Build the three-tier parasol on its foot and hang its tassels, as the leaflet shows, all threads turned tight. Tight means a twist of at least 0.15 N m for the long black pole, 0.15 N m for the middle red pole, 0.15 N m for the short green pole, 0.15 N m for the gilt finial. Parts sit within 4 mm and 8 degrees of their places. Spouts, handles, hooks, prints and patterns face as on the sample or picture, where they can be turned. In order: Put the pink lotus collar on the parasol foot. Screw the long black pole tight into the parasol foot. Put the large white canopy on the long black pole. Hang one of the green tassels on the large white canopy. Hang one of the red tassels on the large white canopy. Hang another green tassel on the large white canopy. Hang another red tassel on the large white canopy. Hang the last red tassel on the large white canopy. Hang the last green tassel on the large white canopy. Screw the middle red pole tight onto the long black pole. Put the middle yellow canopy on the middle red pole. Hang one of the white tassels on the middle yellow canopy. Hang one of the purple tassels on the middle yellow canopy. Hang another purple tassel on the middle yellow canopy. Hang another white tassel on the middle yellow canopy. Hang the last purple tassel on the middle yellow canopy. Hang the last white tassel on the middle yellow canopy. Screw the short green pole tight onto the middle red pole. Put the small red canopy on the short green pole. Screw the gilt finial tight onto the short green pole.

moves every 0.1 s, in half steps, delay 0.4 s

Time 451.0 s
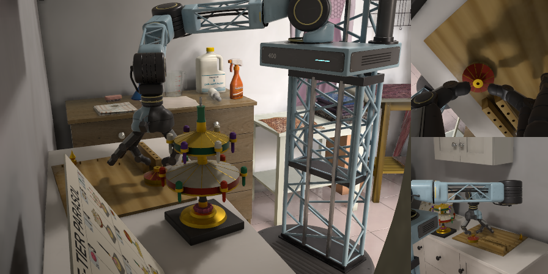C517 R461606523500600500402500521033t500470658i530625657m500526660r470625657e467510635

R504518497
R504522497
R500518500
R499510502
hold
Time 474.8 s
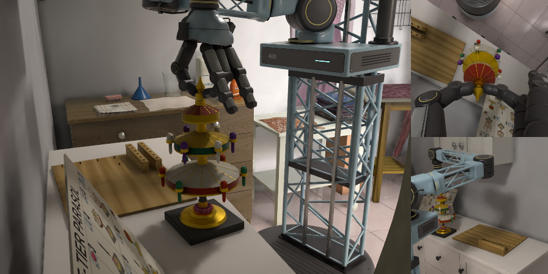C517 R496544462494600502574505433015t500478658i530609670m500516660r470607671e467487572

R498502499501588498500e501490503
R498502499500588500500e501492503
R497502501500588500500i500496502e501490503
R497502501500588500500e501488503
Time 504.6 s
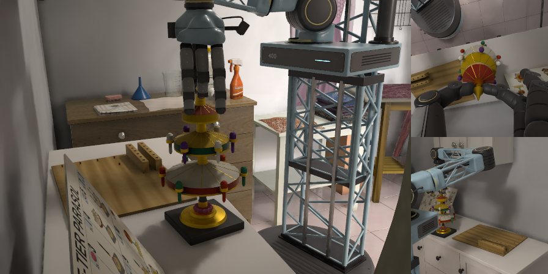C517 R496544462500600500501500400014t500479657i530595676m500516660r470595676e468476574

R495500502500586500500e505478503
R496500503500586500500
R496502503501586498500e507474504
R496500503501584498500e507476504
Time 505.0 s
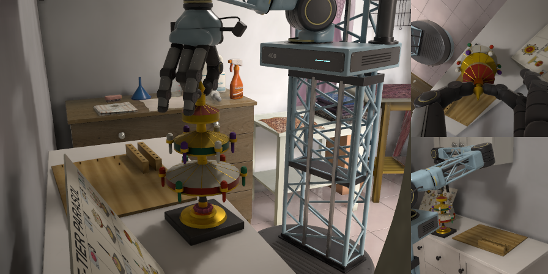C517 R495544462500600501444501417014t500479657i530595676m500515660r470595676e469471574

R496500503501584498500e507478504
R498500504500586500500e507476504
R498500504500586500500
R498502504500586500500e509470505
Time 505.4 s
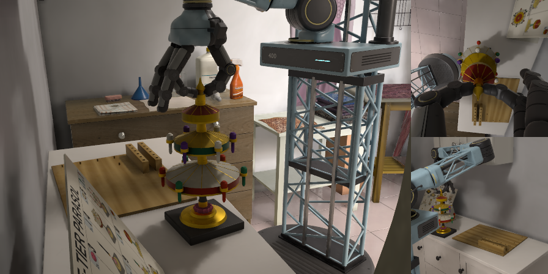C517 R495544462500600500407501464014t500478657i530595676m500515660r470595676e471466575

R500500504500586500500
R500500504498586499500e511472504
R501502503498586499500
R501502503499580497500e512474500
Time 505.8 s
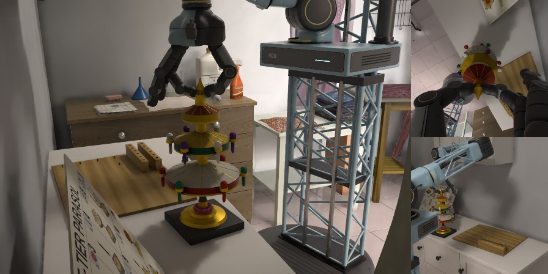C517 R495544463500600500403500523014t500478658i530595676m500515660r470595676e473460575

R499500502501550498500
R500500500500520500500
hold
hold
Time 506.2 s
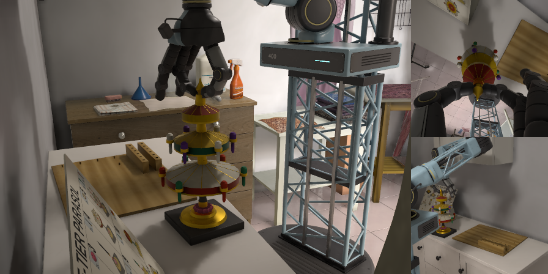C517 R495544463500600499434501575014t500478658i530595676m500515659r470595676e475454575

R500502500500500500500t500504498m500495498
Rt500501499m500498499
R500500500500498500500t500499500m500501500
R499500502498488499500
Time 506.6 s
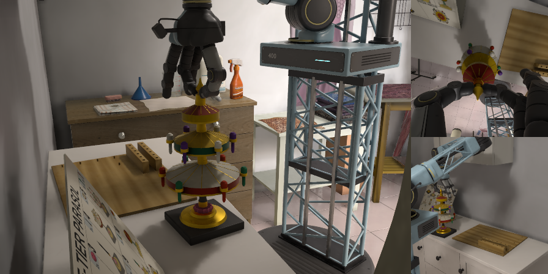C517 R495544463500600500446500584014t500478658i530595676m500515660r470595676e477451575

R499500502498464499500t500499500m500501500e488522505
R500500500500438500500t500499500m500502500
R499500497500422500500t500497500m500503500e486534501
R499500497500416500500t500493500i500510495m500508500r500510495e486536501
R500500500500414500500t500494500i500519490r500519489e486538501
